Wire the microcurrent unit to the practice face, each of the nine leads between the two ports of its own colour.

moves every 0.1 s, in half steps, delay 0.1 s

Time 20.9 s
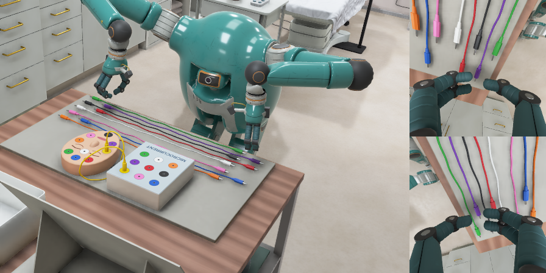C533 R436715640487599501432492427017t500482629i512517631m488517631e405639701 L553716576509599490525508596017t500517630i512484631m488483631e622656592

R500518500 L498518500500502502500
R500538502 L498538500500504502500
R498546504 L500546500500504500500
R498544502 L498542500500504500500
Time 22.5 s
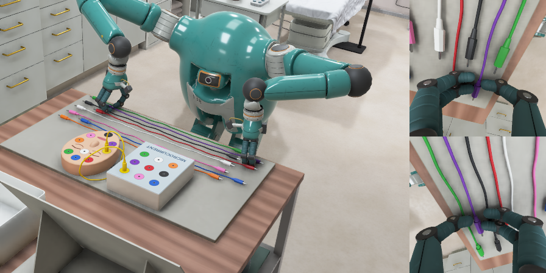C533 R436729640487599501432492427014t500484629i512517630m488513631e404643697 L553729577507599489530508595009t500514629i512488630m488486631e622660590

R500506500t500510495i500490496m500493496 Lt500497501i500505501
Rm500493496 Lt500497501
Rt500506497 Lt500497501i500505501
Rt500507497i500493498m500493497 Lt500499499i500501499m500502499
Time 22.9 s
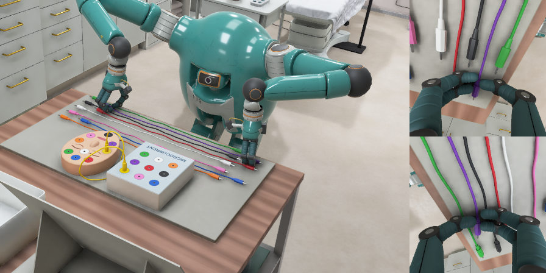C533 R435729640487599501432492427005t500489627i512511628m488510629e404643697 L552729577507599489530508595005t500511629i512493630m488485631e622660590

Rm500492497 Lt500495497i500504498m500506498
Rt500507497i500497500m500491497 Lt500491495i500507496m500510496
Rt500507496i500496499 Lt500491495i500508496m500509496
Rt500508496m500490497
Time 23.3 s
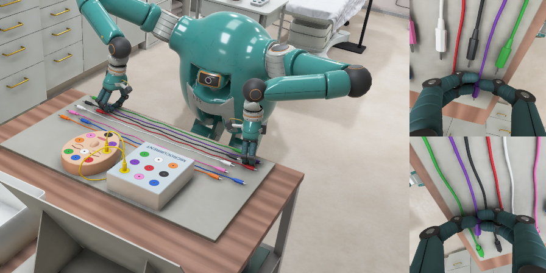C533 R436729640487599501432492427002t500490627i512507628m488511629e404643697 L552730577507599489530508595002t500510628i512494629m488487630e622660590

hold
hold
Lt500491495m500509496
R500504500t500510494i500494498m500488495 L500504500t500490494i500509496m500510496
R500496500t500512493i500493497m500487494 L500498500t500488493i500510495m500511495
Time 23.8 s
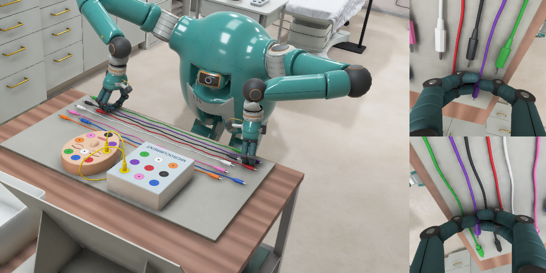C533 R436729640487599501432492427001t500490628i512507628m488511630e404643697 L552730577507599489530508595002t500510628i512494629m488487630e622660590

R500486500496500498500m500487494 L500488500502500504500t500488492m500512494
R502470498489502493500m500487494 L498470500505498513500t500487491i500510494
R504454496481504488500t500508495i500497498m500490496 L496452502508494521500t500490494i500508496m500509496
R505436492476506483500t500506496i500498499m500492497 L492436499509494527500t500491494i500507496
